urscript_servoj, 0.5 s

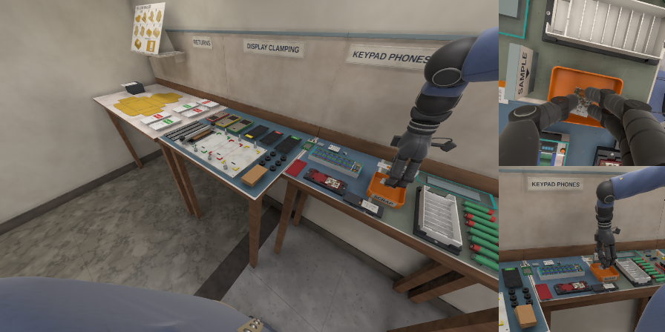R joints 131 23 -131 106 -67 30 -17, 735 -163 62, -4 -12 -99, -100 -1 4, 11, tips 0 -17 176, 15 13 176, -15 20 179. Torso joints 446. Camera 128 41 471, 64 41 -65, 53 -85 -1
servoj([2.2923, 0.4073, -2.2802, 1.8571, -1.1703, 0.5303, -0.3001])
rq_move(237)
set_thumb([0.000, -0.017, 0.176])
set_index([0.015, 0.013, 0.176])
set_middle([-0.015, 0.020, 0.179])
set_torso([0.446])

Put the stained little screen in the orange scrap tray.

servoj([2.2794, 0.4105, -2.2816, 1.8673, -1.1623, 0.5000, -0.2886])
rq_move(255)
set_thumb([0.000, -0.010, 0.174])
set_middle([-0.015, 0.013, 0.176])
